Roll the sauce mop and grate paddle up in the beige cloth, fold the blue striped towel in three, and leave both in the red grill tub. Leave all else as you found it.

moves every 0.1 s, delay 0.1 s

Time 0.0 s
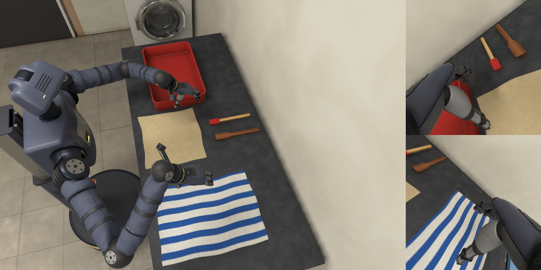C557 R496745358500600500594500534096t515488623i521606624m504606625r487607622l472604602e436741293 L485767472500600500406500466096t515512623i521394624m504394625r487393622l472396602e408752514

hold
B505500504
B517500515
B533501530
R505502504 L504503504 B546502542
R506503506 B553502547
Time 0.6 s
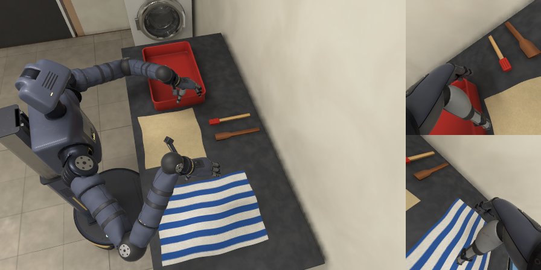C557 R506744370501600501592499540096t515488623i521606624m504606625r487607622l472604602e447741300 L489766483500600501408501460096t515512623i521394624m504394625r487393622l472396602e410752519

B553502545
L498499500 B546502541
B535501531
B519500516
R497498496 L498498496
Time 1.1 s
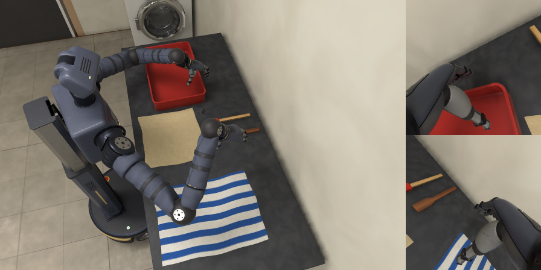C557 R532745405500600500585501553096t515488623i521606624m504606625r487607622l472604602e486741327 L499768514500600500415500447096t515512623i521394624m504394625r487393622l472396602e414752538

hold
L498497497
hold
hold
hold
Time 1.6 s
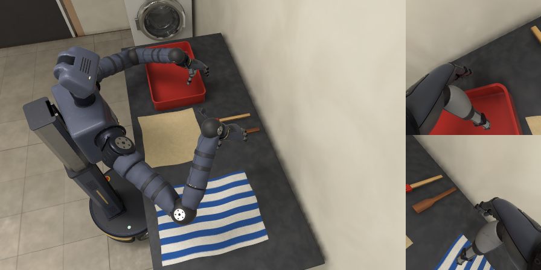C557 R532745404500600500585500553096t515488623i521606624m504606625r487607622l472604602e487741328 L498767513500600500415500447096t515512623i521394624m504394625r487393622l472396602e414752538

hold
hold
hold
R499501503501500501500
R498501505503500502500
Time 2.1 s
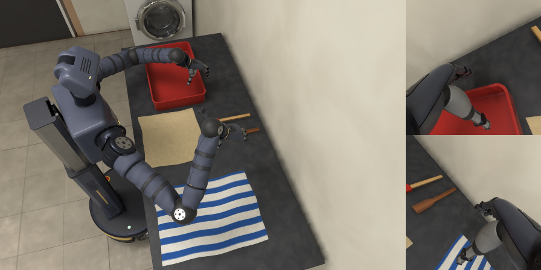C557 R532745404499600501585500553096t515488623i521606624m504606625r487607622l472604602e487741328 L498767513500600500415500447096t515512623i521394624m504394625r487393622l472396602e414752538

R496501507505500504500
R494501510507500505500e498499497
R492501513509500507500e497497495
R490501516511500509500e498498497
R488500518514501511500e497500497
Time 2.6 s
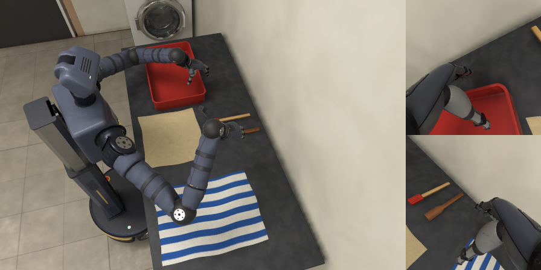C557 R529746410490599513585501553096t515488623i521606624m504606625r487607622l472604602e487740328 L498767513500600500415500447096t515512623i521394624m504394625r487393622l472396602e414752538

R486498520516501513500e497500497
R485495521517502515500e497499496
R484493522518503518500e497499496
R483489523520505521500e495498494
R484485522522506524500e494498493
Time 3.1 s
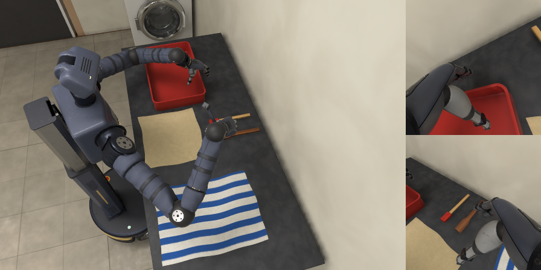C557 R520743423466584542585509551096t515488623i521606624m504606625r487607622l472604602e486740326 L498767513500600500415500447096t515512623i521394624m504394625r487393622l472396602e414752538

R486480521523507527500e495498494
R489476520524508531500e495498494
R494471517524510534500e495497494
R500468513524511537500e494498493
R507465509525512539500e495498495
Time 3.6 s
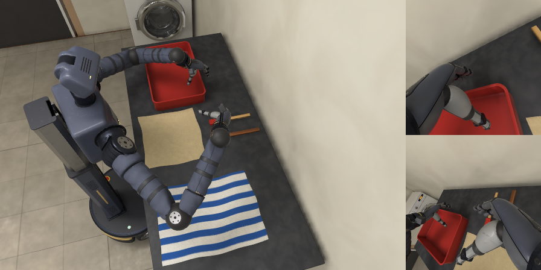C557 R514728435443530576581535547096t515488623i521606624m504606625r487607622l472604602e483739323 L498767513500600500415500447096t515512623i521394624m504394625r487393622l472396602e414752538

R517464504525514542500e495497495
R527465499525515546500e494496493
R536470492526516548500e493495492
R546477485526517550500e494496494
R554486478526518552500e494496494
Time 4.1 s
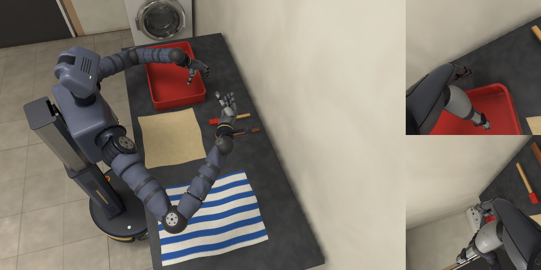C557 R532706433483445582546569556096t515488623i521606624m504606625r487607622l472604602e479737319 L498767513500600500415500447096t515512623i521394624m504394625r487393622l472396602e414752538

R559496471527519554500e494494494
R562509465527521554500
R559521461526522551500
R551527459524524546500
R541533459520526541500
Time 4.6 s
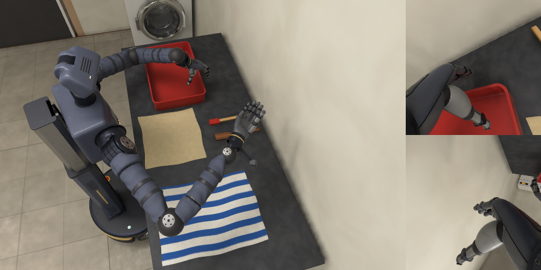C557 R563710414564436543509561579096t515488623i521606624m504606625r487607622l472604602e477735317 L498767513500600500415500447096t515512623i521394624m504394625r487393622l472396602e414752538

R530539459516527538500e496495497
R518550461512526538500e497499498
R507559463508525539500
R496561466507524540500
R490553481512520540500
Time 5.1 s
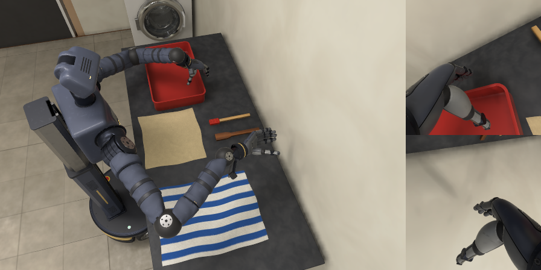C557 R576738391599494490512547588096t515488623i521606624m504606625r487607622l472604602e475732315 L498767513500600500415500447096t515512623i521394624m504394625r487393622l472396602e414752538

R493532510521513536500
R499511537529507530500
R499498552531502526500
R494491557529498525500
R487485560527494524500e525524542
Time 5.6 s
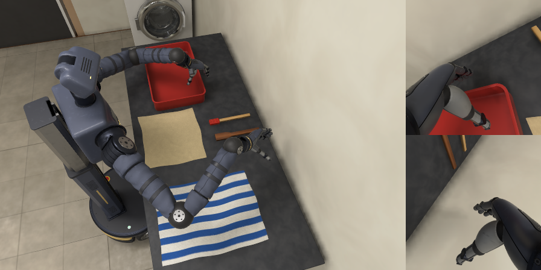C557 R573752404582557489507510599096t515488623i521606624m504606625r488607622l472604602e484744326 L499767513500600500415500447096t515512623i521394624m504394625r487393622l472396602e414752538

R481479561526491524500e523521545
R476475560524489524500e521515546
R473471558521487523500e519510546
R471473552517485521500e516508546
R478486541509486518500e513505544
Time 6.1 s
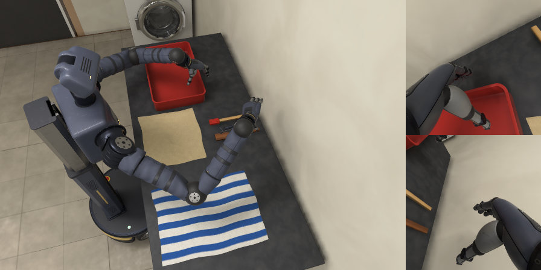C557 R558739440543582537491463593096t515488623i521606624m504606625r488607622l472604602e499754354 L498767513500600500415500447096t515512623i521394624m504394625r487393622l472396602e414752538

R492510526497490514500e509503540
R503532514488493510500e506504536
R504540507484493508500e504503531
R501539505484493508500e503502529
R497534504485493508500e502500526
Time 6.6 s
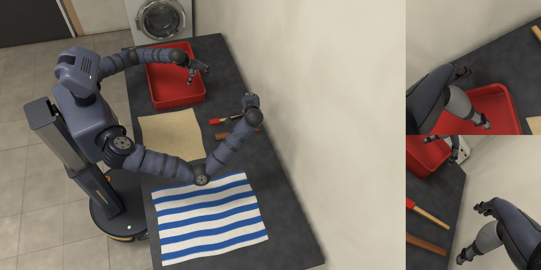C557 R556753448519595526483477596096t515488623i521606624m504606625r488607622l472604602e502756373 L499767513500600500415500447096t515512623i521394624m504394625r487393622l472396602e414752538

R494530503486493507500e501500524
R493525502488493506500e500500521
R492521502490493506500e500500518
R492517502491494506500e500498515
R493513502492495505500e499498514
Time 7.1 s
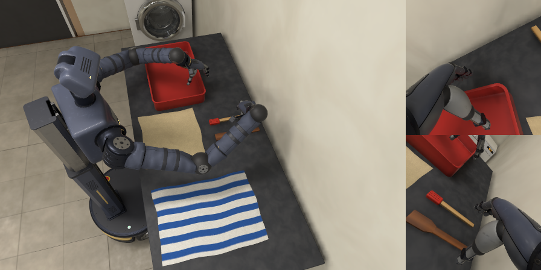C557 R552766449506599508473494596096t515488623i521606624m504606625r488607622l472604602e503756382 L498767513500600500415500447096t515512623i521394624m504394625r487393622l472396602e414752538

R494509501494496503500e499499511
R495507500496497502500e499501507
R497504500498498502500
R499502500
hold
